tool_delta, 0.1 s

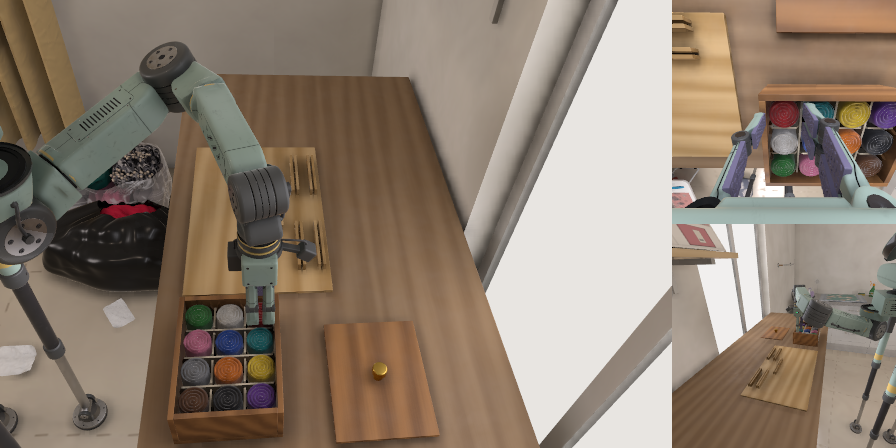R -61 778 561, 0 100 0, 11 0 -99, 47. Base. Camera 887, 6 72 69, 100 -8 0

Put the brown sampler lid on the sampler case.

R515507486500500500497
